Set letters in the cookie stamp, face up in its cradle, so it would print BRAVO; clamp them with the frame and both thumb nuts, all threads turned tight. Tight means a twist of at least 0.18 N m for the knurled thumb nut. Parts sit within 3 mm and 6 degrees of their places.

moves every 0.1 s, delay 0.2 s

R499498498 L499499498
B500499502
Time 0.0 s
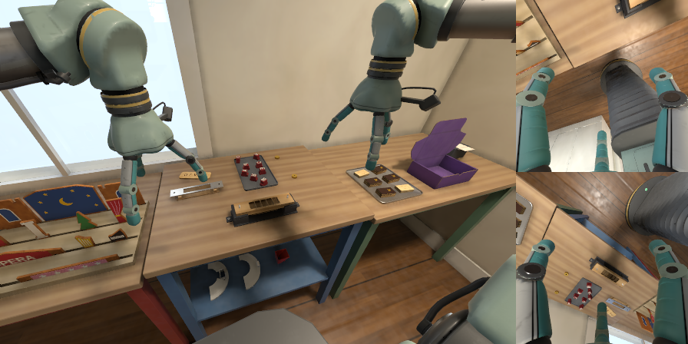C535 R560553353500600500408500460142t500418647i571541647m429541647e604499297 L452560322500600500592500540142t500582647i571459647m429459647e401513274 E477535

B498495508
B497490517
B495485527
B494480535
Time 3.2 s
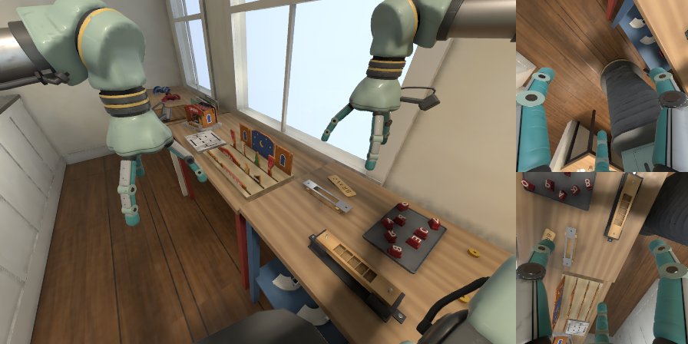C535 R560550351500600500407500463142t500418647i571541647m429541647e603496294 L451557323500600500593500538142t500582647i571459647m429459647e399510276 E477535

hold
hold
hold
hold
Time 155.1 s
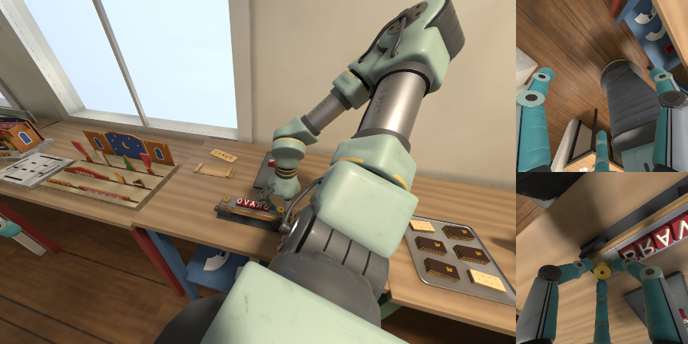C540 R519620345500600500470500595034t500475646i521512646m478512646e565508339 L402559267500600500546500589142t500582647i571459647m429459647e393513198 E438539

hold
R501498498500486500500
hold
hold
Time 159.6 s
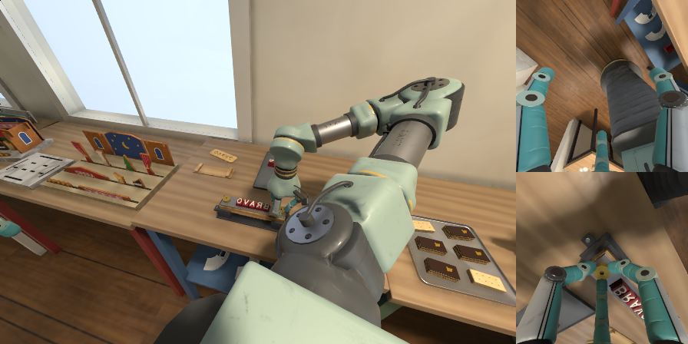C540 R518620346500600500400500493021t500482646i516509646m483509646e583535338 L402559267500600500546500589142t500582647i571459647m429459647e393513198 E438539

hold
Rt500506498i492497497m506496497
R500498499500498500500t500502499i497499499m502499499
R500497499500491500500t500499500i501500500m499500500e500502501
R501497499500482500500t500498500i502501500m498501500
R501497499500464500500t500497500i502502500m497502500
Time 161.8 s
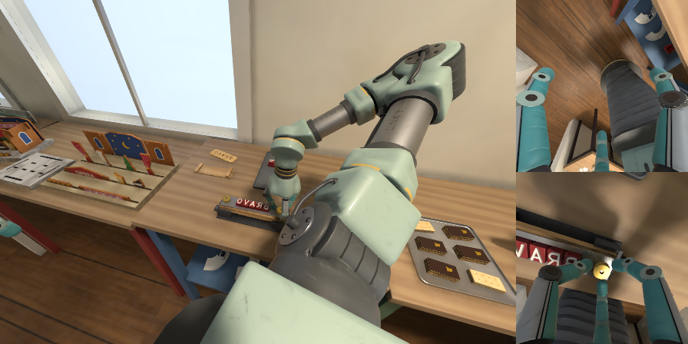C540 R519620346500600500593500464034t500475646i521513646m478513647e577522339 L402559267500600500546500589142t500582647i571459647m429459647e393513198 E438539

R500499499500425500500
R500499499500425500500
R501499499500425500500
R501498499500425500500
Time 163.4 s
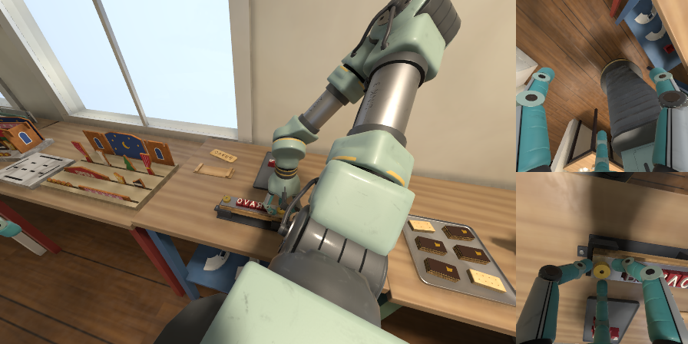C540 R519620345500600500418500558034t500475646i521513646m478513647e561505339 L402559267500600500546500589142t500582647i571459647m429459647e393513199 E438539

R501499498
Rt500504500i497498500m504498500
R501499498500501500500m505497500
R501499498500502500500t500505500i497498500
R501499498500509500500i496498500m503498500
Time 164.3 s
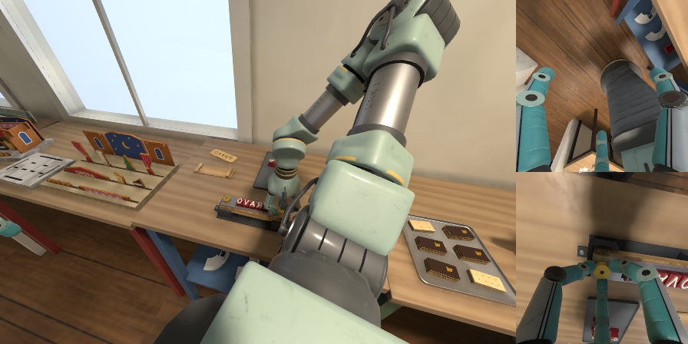C540 R519620345500600500421500561023t500481646i517510646m483510647e561505339 L402559267500600500546500589142t500582647i571459647m429459647e393513198 E438539

R500498498500572500500i491496496
R500498498500574500500t500507497i490496495m509493495
R501498498500575500500m510492495
R501498499501575500500t500508497
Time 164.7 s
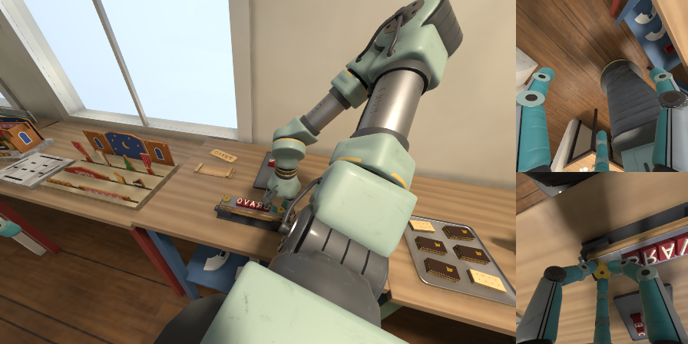C540 R519620345500600500469500595021t500482645i516509645m485510646e565509339 L402559267500600500546500589142t500582647i571459647m429459647e393513198 E438539

R501498499501575500500e516519500
R500498499501575500500
R500499498500575500500
R500499498500575500500
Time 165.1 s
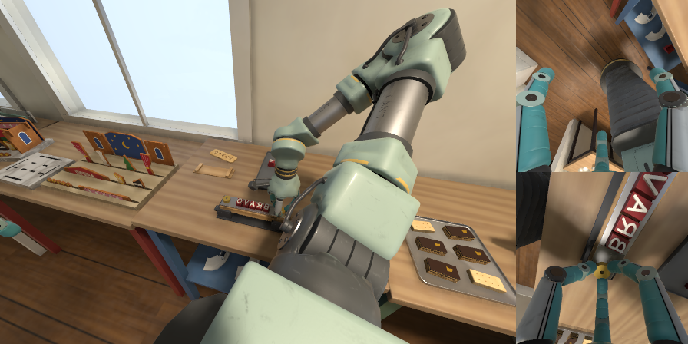C540 R519620345500600500544500590021t500482646i516509645m485509646e570513339 L402559267500600500546500589142t500582647i571459647m429459647e393513198 E438539

R501498498500575500500t500507497i491496496m509493495
R501498499500575500500
R501498498500575500500t500506497i492497496m508494495
R501498499500575500500t500507497i490496496m509493495
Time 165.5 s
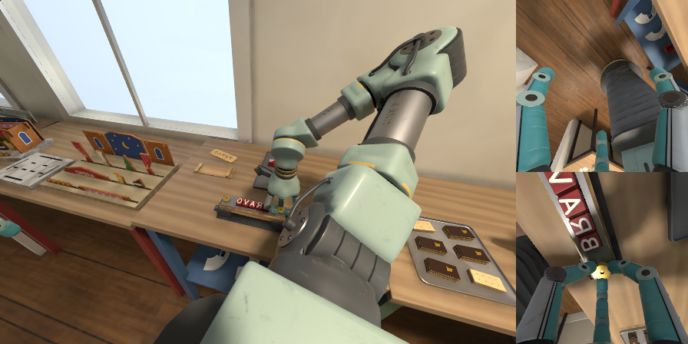C540 R518620345500600500595500533021t500482646i516509645m485509646e574518339 L402559267500600500546500589142t500582647i571459647m429459647e393513198 E438539

R500498499501575500500t500506497i492497497m508494496
R500498499501575500500t500508497i490496496m510493495
R500498498500575500500t500507497i491497496m508493495
R500498498500575500500t500508496i490496495m510492494
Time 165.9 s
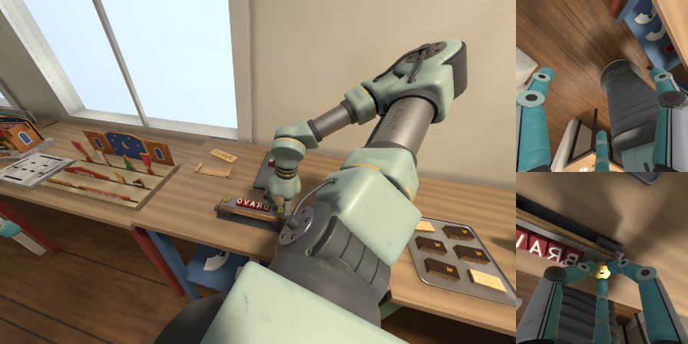C540 R519620345500600500590500457021t500482646i516509645m484509646e577522339 L402559267500600500546500589142t500582647i571459647m429459647e393513198 E438539

R501498498500575500500t500506497i492497496m508494495e507518501
R501498499500575500500m508494496
R501498499500575500500t500507497i491496496m509493495
R500498499500575500500t500508497
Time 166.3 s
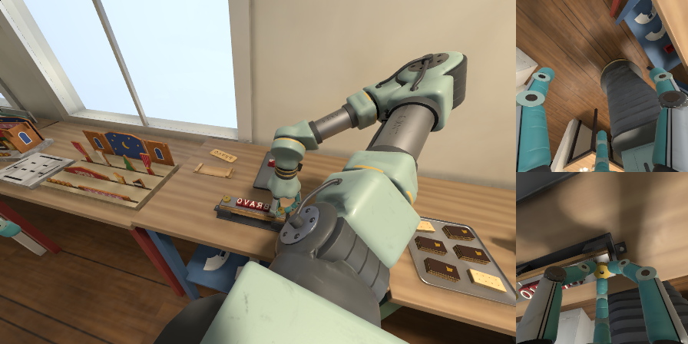C540 R519620345500600500534500406021t500482646i516509645m484509646e580526338 L402559267500600500546500589142t500582647i571459647m429459647e393513198 E438539

R500498499500575500500m510493495
R500498499500575500500
R500498498500575500500
R500498498500575500500
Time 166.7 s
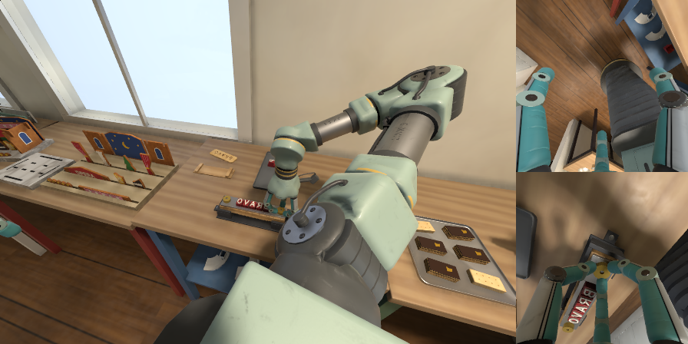C540 R519621345500600500458500409021t500482646i516509645m484509646e582531338 L402559267500600500546500589142t500582647i571459647m429459647e393513198 E438539

R500498498500572500500t500507497i492496496m509493495e503516501
R501498499500554500500
Rt500506497m508494496
R501498499500514500500i492497497
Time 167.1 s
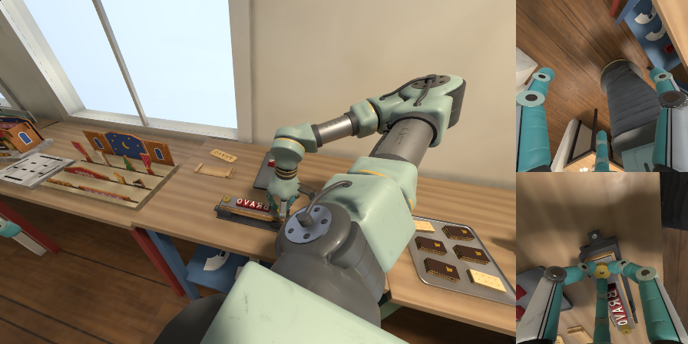C540 R519621345500600500406500465021t500482646i516509645m484509646e583535338 L402560267500600500546500589142t500582647i571459647m429459647e393513198 E438539

hold
hold
hold
Rt500505498i494497497m506495497
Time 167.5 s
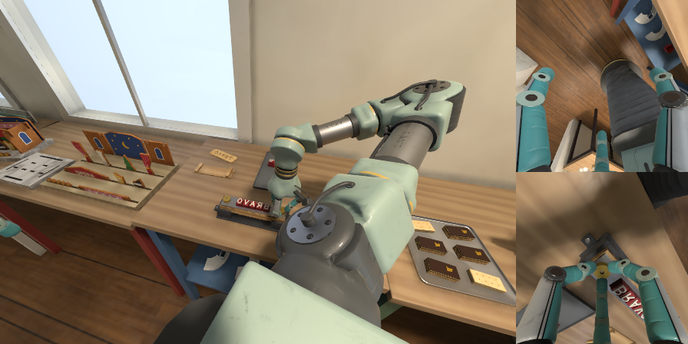C540 R519620345500600500400500492021t500482646i516509646m484509646e584536338 L402559267500600500546500589142t500582647i571459647m429459647e393513198 E438539

R500498498500498500500t500502499i498499499m502498499
R500497498500491500500t500499500i501500500m499500500
R500497498500481500500t500498500i502501500m498501500
R500497499500464500500t500497500i503502500m497502500
R501498499500447500500t500497500
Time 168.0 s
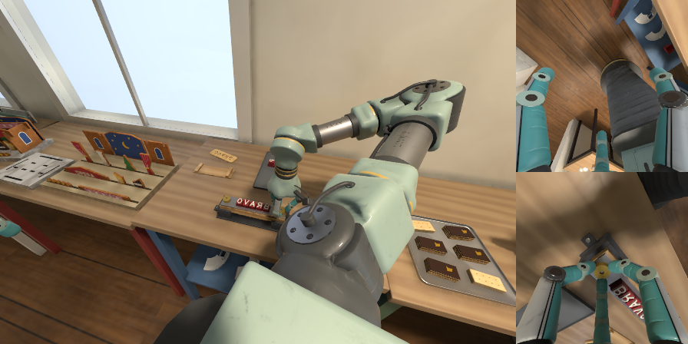C540 R519620345500600500401500489024t500480646i517510646m483510647e584536338 L402559267500600500546500589142t500582647i571459647m429459647e393513198 E438539

R501499499500435500500m498502500
R501499499501429500500t500498500i502501500m498501500
R500499499501427500500m498501500e494490502
R500498499500426500500t500498501i502501501
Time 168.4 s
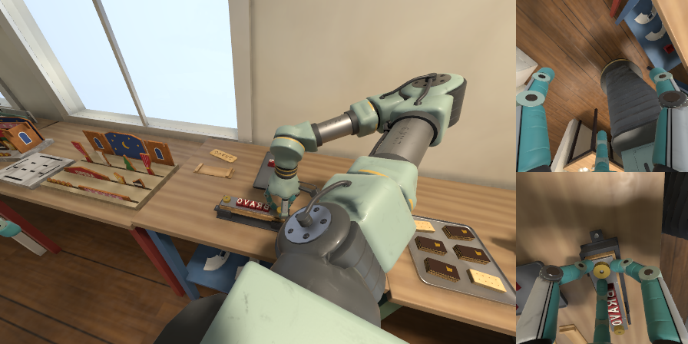C540 R519620345500600500419500441030t500477646i519511646m480512646e583534338 L402559267500600500546500589142t500582647i571459647m429459647e393513198 E438539

R500498498500425500500
R501498499500425500500
R501499499500425500500
R500499499500425500500
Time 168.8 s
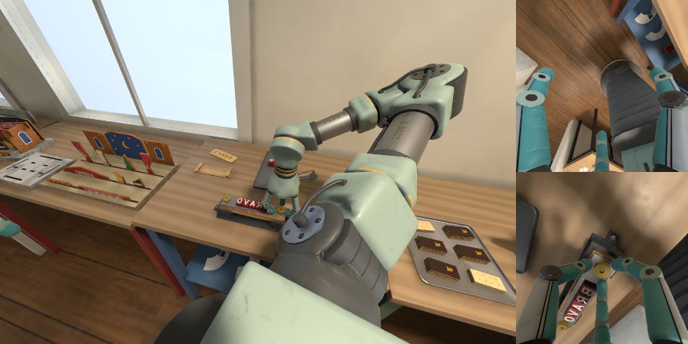C540 R519620345500600500483500401034t500475647i521512647m479512646e581530338 L402559267500600500546500589142t500582647i571459647m429459647e393513198 E438539

R500499498500425500500
R500498499500425500500
R501498498500425500500e492489502
R501498499500425500500
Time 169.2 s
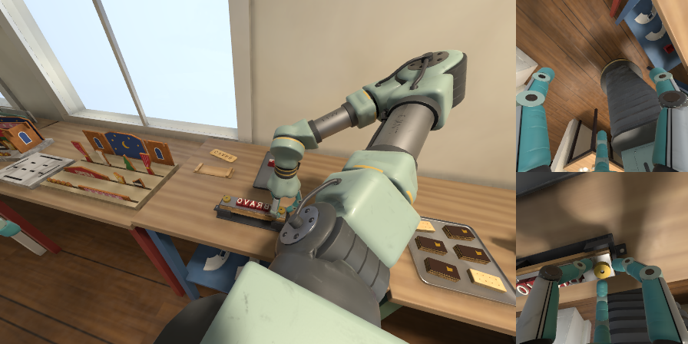C540 R518620345500600500558500418034t500475647i522512647m479512647e579525339 L402559267500600500546500589142t500582647i571459647m429459647e393512199 E438539

R501499498500426500500
R501499499500426500500
R500499499500426500500
R500498499500425500500
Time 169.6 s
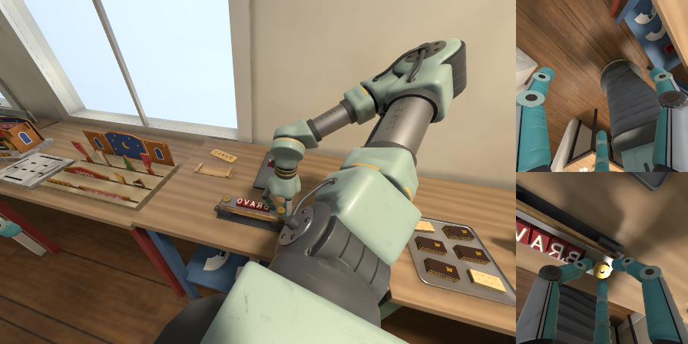C540 R519620345500600500598500482034t500475647i522512647m479512647e577521339 L402559267500600500546500589142t500582647i571459647m429459647e393513199 E438539

R500498499500425500500
R500498499500425500500
R501499498500425500500
R501499499500425500500e488488501
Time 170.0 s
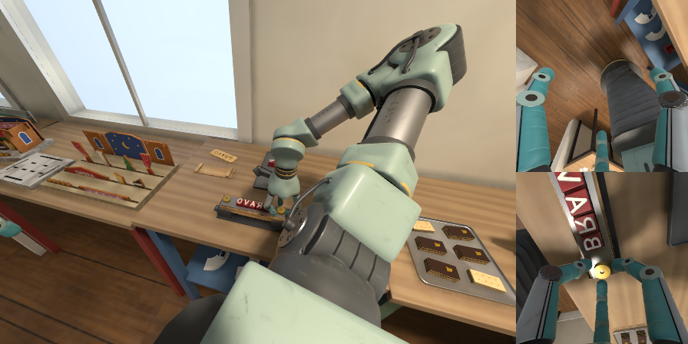C540 R519620345500600500583500556034t500475647i522512647m479512647e573517339 L402559267500600500546500589142t500582647i571459647m429459647e393513198 E438539

R501499498500425500500
R501499499500425500500
R500498499500425500500
R500498499500425500500
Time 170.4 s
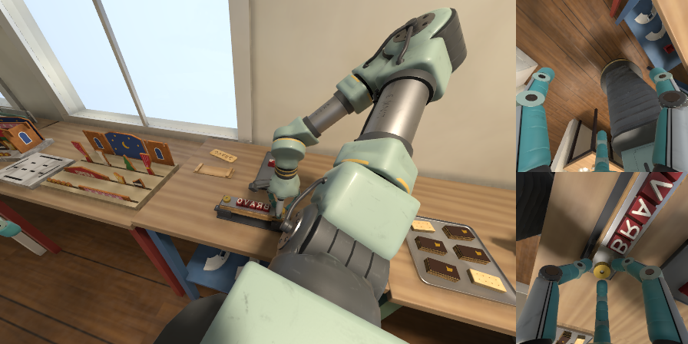C540 R519620345500600500519500598034t500475647i522512647m479512647e569512339 L402559267500600500546500589142t500582647i571459647m429459647e393513198 E438539

R500498499500426500500
R501499499500429500500
R501499498500447500500
R501499498500468500500
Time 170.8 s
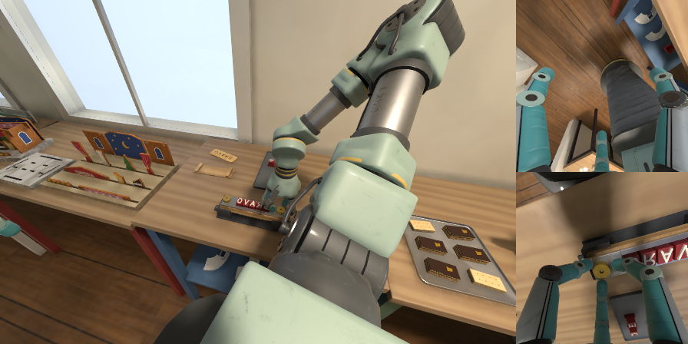C540 R519620345500600500445500583034t500475647i522512647m479512647e565508339 L402559267500600500546500589142t500582647i571459647m429459647e393513198 E438539

hold
hold
hold
hold
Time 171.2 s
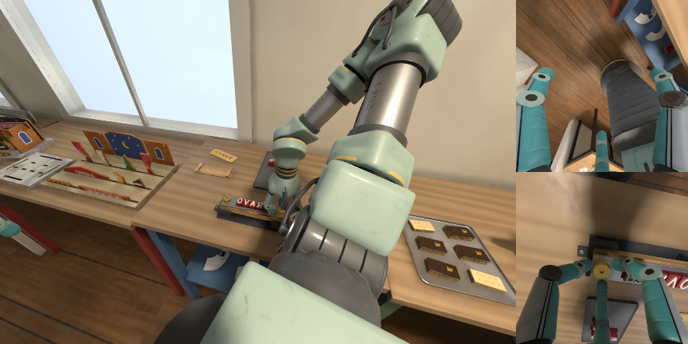C540 R519620345500600500418500558034t500475647i522512647m479512647e562505339 L402559267500600500546500589142t500582647i571459647m429459647e393513199 E438539

Rt500505500i496498500m503498500
R500499499500502500500t500506500i495497500m504498500
R500499499500509500500t500506500i495497500m504498500
R500499499500519500500t500502499i497498499m502499499
R500499499500537500500t500506497i492496496m507496497
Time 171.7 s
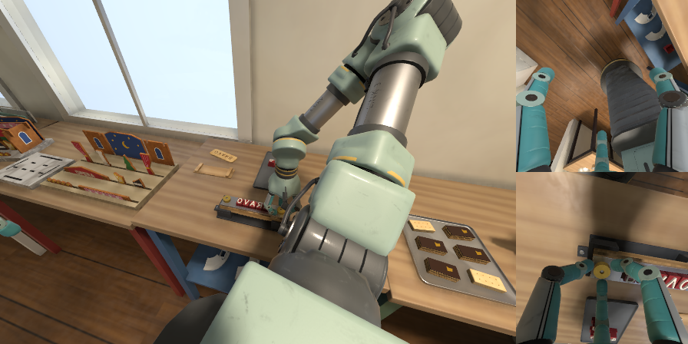C540 R519620345500600500418500558028t500479647i519511647m480511647e561505339 L402559267500600500546500589142t500582647i571459647m429459647e393513198 E438539

R500499499500555500500t500508496i491495495m509495496
R501499499500568500500m509494496
R501499499500575500500t500509496i489495495m510493495
R501499499500578500500t500508497i490496496m508493496e518519501
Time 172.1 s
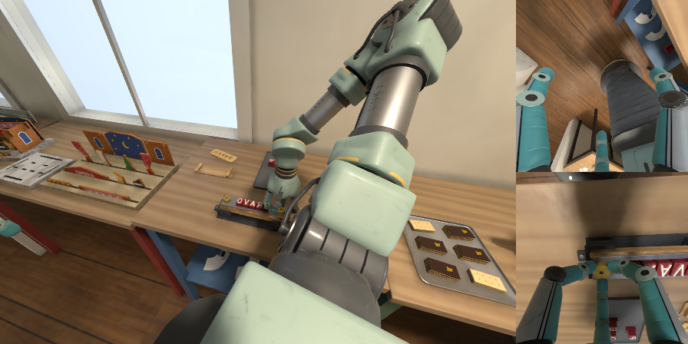C540 R519620345500600500439500579022t500481646i516509646m484510646e563507339 L402559267500600500546500589142t500582647i571459647m429459647e393513199 E438539

R500499499500579500500m507493496
R500499499500579500500m508493496
R500499498500579500500t500509496i488495494m509492495
R501499498500579500500t500507497i491496496m507493496
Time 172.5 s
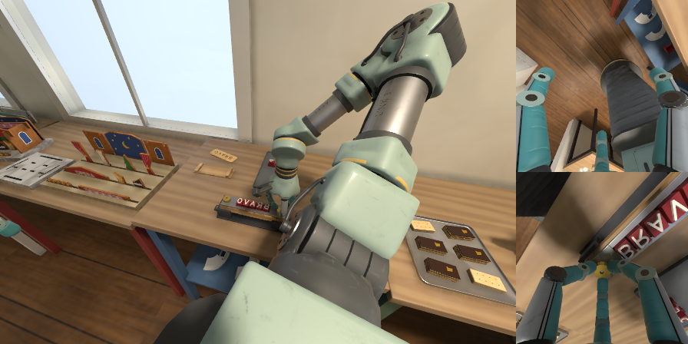C540 R519620345500600499513501599021t500482646i516508646m485510646e569512339 L402559267500600500546500589142t500582647i571459647m429459647e393513199 E438539

R500499498500579500500t500506497i492497496m506494496
R500498498500579500500t500507497i491497496m507493496
R500498498500578499500t500508496i489496495m508492495
R500498498500578500500t500510496i487494494m511491494
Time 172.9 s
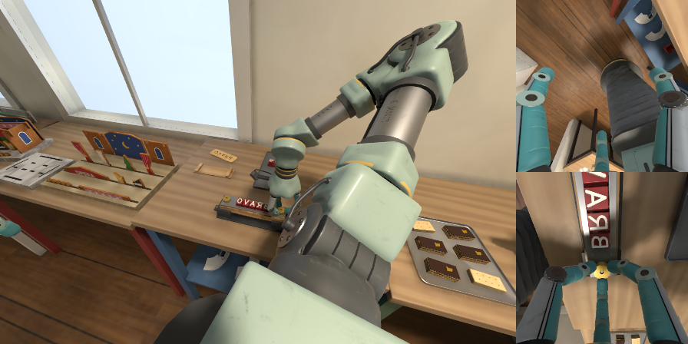C540 R519620345500600499581501558021t500482646i516508646m484510646e573516339 L402559267500600500546500589142t500582647i571459647m429459647e393513198 E438539

R501499499500577500500t500506497i491496496m507493496e510519501
R501499499501571500500
R501499499500563500500
R500499499500555500500i491498496
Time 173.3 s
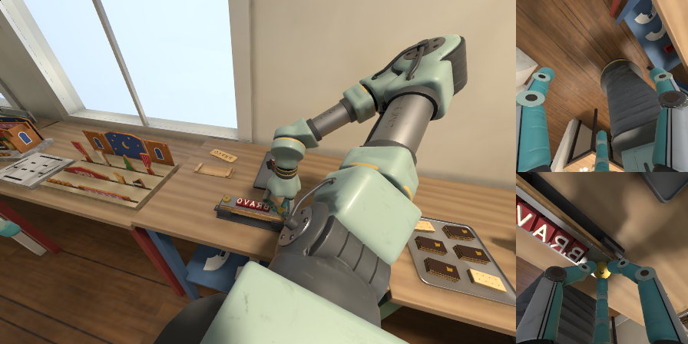C540 R519620345500600499598500481020t500482646i516509646m484510646e576521339 L402559267500600500546500589142t500582647i571459647m429459647e393513198 E438539

R500499499500552500500t500508497i489498495m508491495
R500499499500550499500t500510496i486497494m509489494
R500499499500548499500t500511496i484496493m511487493
R500499499500540500500t500511495i483496492m511487492
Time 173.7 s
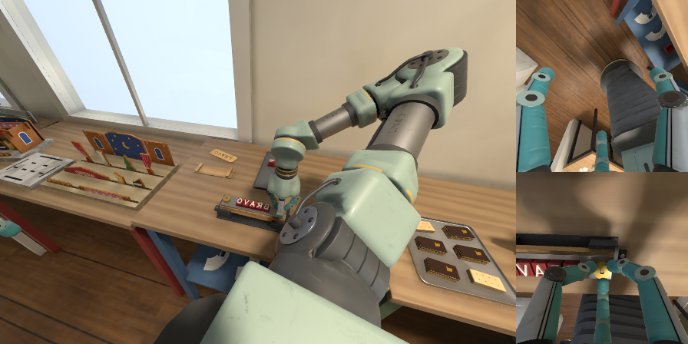C540 R519620346500600500568500427020t500482645i516507646m485511645e579525339 L402559267500600500546500589142t500582647i571459647m429459647e393513199 E438539

R501499499500531500500i484497493
R500499499500499500500t500509496i484498493m509487493
Rt500506497i487500495m504490497
R500501499t500501500i495499498m504498499
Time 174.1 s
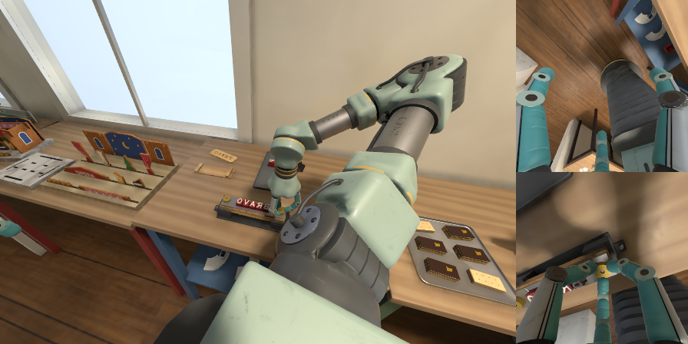C540 R518620346500600500530500405018t500483645i516507645m486510644e580527339 L402559267500600500546500589142t500582647i571459647m429459647e393513199 E438539

Rt500501500i496498498m506498498
Ri495497498m507498498
R500499499500500500500t500502499i494496497m508497497
Rt500503499i492495496m509496496
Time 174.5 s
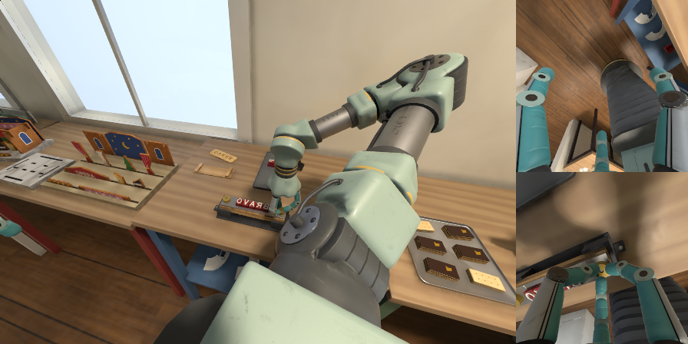C540 R518620346500600500537500407013t500487643i512508644m485507644e579526339 L402559268500600500546500589142t500582647i571459647m429459647e393513199 E438539

hold
Rt500504498i490494495m510495495
hold
R500499499500500500500
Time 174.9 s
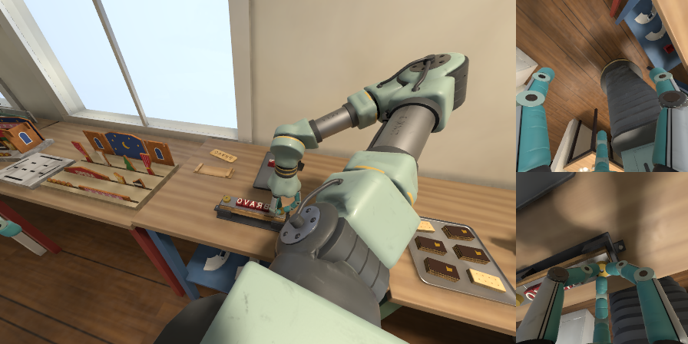C540 R519619346500600499536499407013t500487644i513507645m486507644e580526339 L402559267500600500546500589142t500582647i571459647m429459647e393513199 E438539

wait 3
R500500499500498500500i491495495m509496495
R500501499501496500500t500498500i498499498m503499498
R500502499t500490502i507504501m495504501
R500501499501495501500t500486503i511506502m491507502
R500498499500494500500t500485504i512507503m489508503
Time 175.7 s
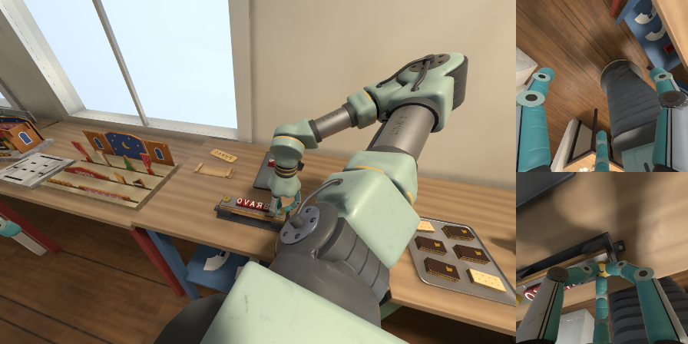C540 R519619345501600499538499407013t500487643i513507644m486507644e579526339 L402559267500600500546500589142t500582647i571459647m429459647e393513199 E438539

R500494499500491500500
R500491499500486500500t500498501i503502501m497502501
R501491498500482500500
R501491498500479500500t500501500m501499500
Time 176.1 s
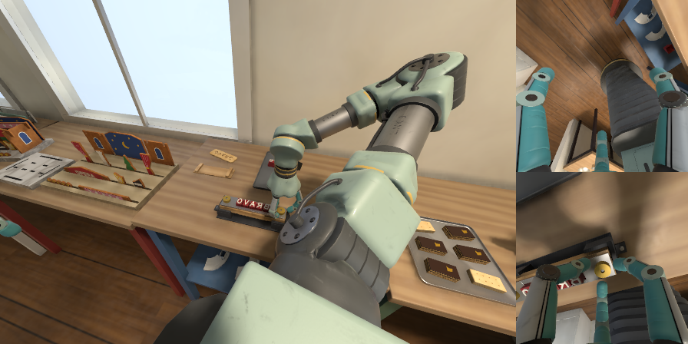C540 R518619346500600500544500410040t500472647i524514647m476514647e579526338 L402559267500600500546500589142t500582647i571459647m429459647e393513198 E438539

R500491498500478501500i499499500
R500493499500484501500
R500495499500490501500
hold
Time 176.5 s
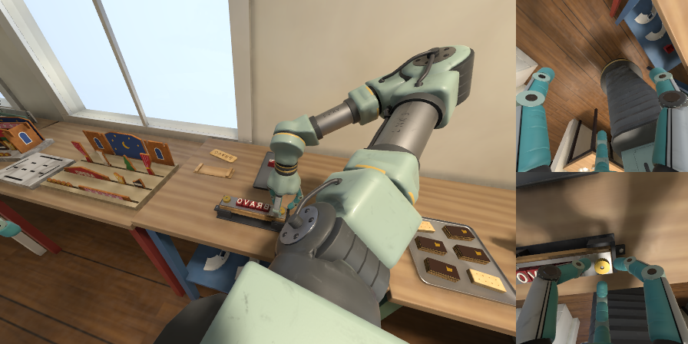C540 R518617345500600500562500422039t500473647i524514647m476514647e579523338 L402559267500600500546500589142t500582647i571459647m429459647e393513199 E438539

hold
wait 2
Rt500497501i503502501m497501501
Rt500484504i514508504m486508504
Rt500469504i531518504m469518504
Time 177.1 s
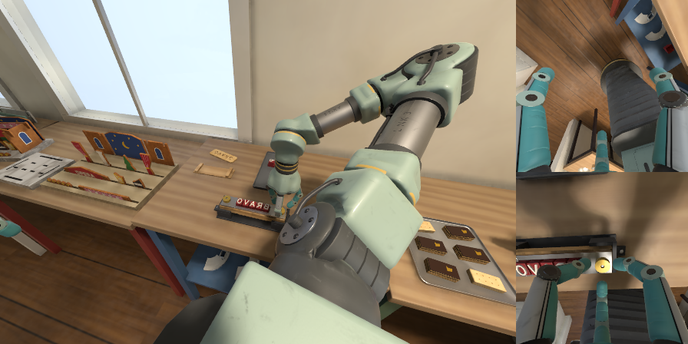C540 R518616345500600500567500425038t500473647i523513647m477514647e579522337 L402559267500600500546500589142t500582647i571459647m429459647e393513199 E438539

Rt500457500i540523500m461523500
Rt500464497i534520496m466520496
Rt500478496i520512495
Rt500488497
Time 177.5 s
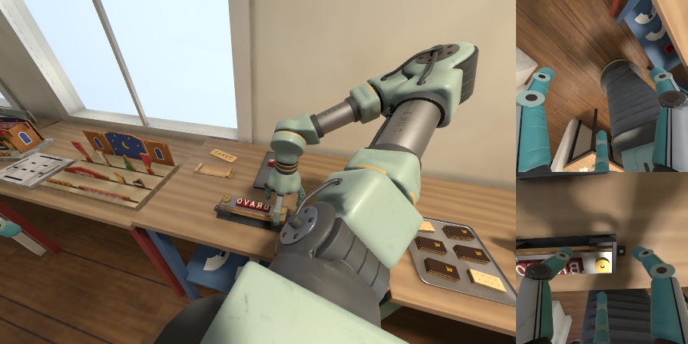C540 R518616345500600500566500425116t500435651i558533651m443533651e579522337 L402559267500600500546500589142t500582647i571459647m429459647e393513199 E438539

hold
Rt500496499
Rt500500499
Rt500498498i500500499m500500499
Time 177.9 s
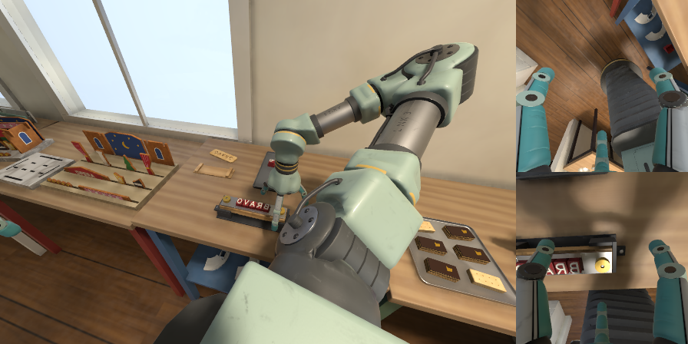C540 R518616345500600500566500425142t500417647i571541647m429541647e579522337 L402559267500600500546500589142t500582647i571459647m429459647e393513198 E438539

Rt500515505i489494504m511494504
hold
Rt500515505i489494504m511494504
Rt500516504i489493503m511494503
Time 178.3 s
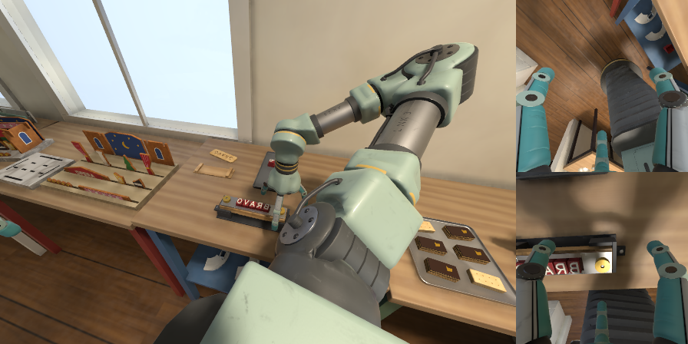C540 R518616345500600500566500425137t500424649i566538649m434538649e579522337 L402559267500600500546500589142t500582647i571459647m429459647e393513198 E438539

Rt500516503i489493502m511494502
Rt500516502i489493502m511493502
Rt500515501i489494501m511493501
Rt500512500i489494501m511493501
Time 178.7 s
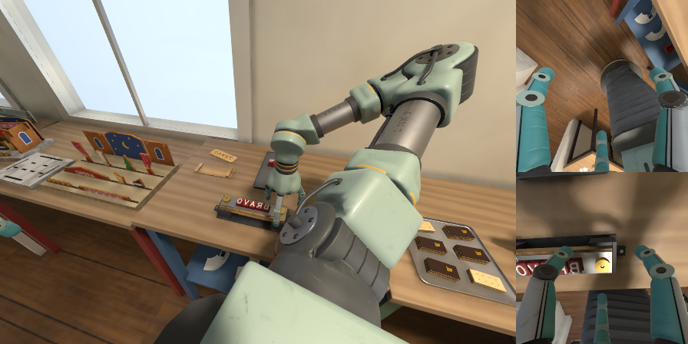C540 R518616345500600500566500425103t500444654i552530652m447531652e579522337 L402559267500600500546500589142t500582647i571459647m429459647e393513198 E438539

Rt500509499i489494500m511494500
Rt500507499i489494500m511494500
Rt500507498i489494499m511494499
Rt500508498i490494499m510494499
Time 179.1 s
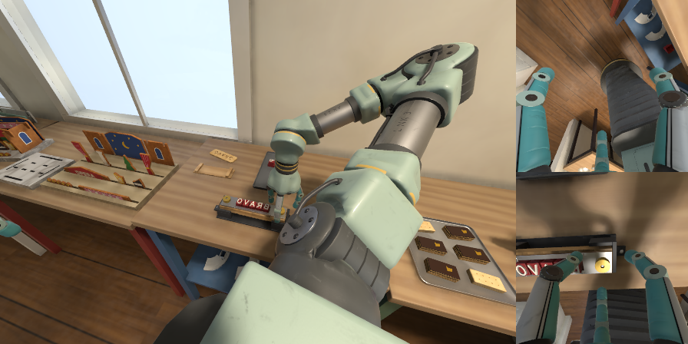C540 R518616345500600500566500425073t500459654i540523653m460523653e579522337 L402559267500600500546500589142t500582647i571459647m429459647e393513198 E438539

Rt500507498m507496499
Rt500507497i495497498m505497498
Rt500496490i501501484m499501484
Rt500498486i499500481m500500481
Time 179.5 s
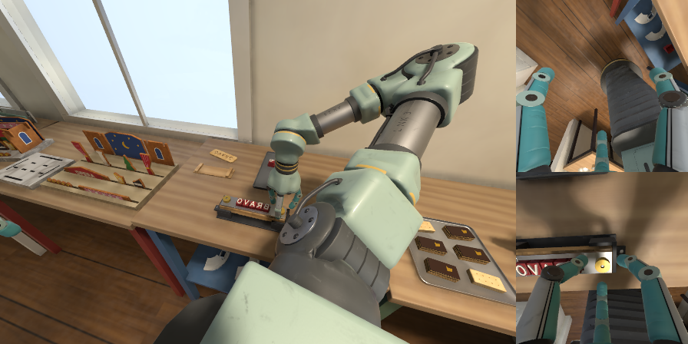C540 R518616345500600500566500425050t500468652i529517652m471517652e579522337 L402559267500600500546500589142t500582647i571459647m429459647e393513198 E438539

Rt500499484
Rt500504490i497498493m503498493
Rt500505495i499499498m502499498
Ri496497499m504498499
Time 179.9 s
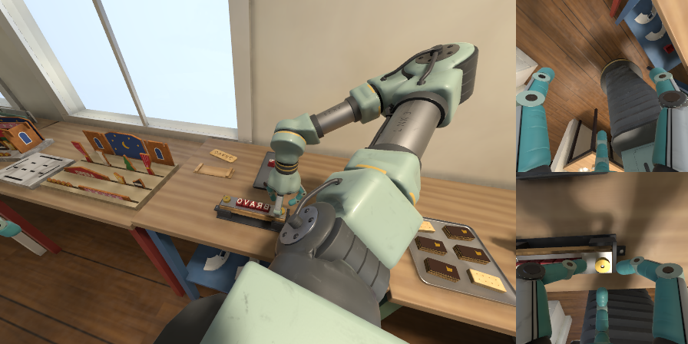C540 R518616345500600500566500425047t500468635i526516634m473516634e579522337 L402559267500600500546500589142t500582647i571459647m429459647e393513198 E438539

Rt500503499
Rt500497502i493496497m507496497
Rt500499501i499499500m501499500
Rt500502499
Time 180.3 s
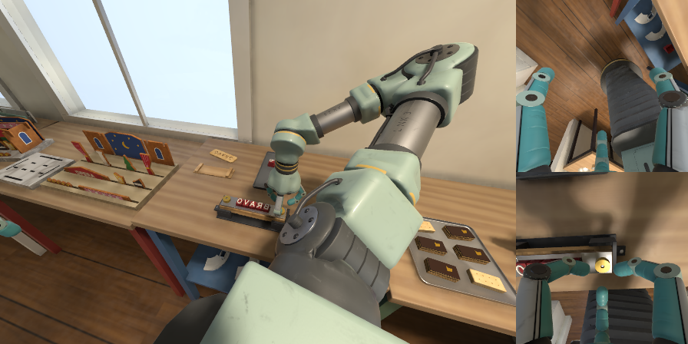C540 R518616345500600500566500425038t500473633i523513633m477514633e579522337 L402559267500600500546500589142t500582647i571459647m429459647e393513198 E438539

R501502499i502501501
R500507498
R500512498
R500515498
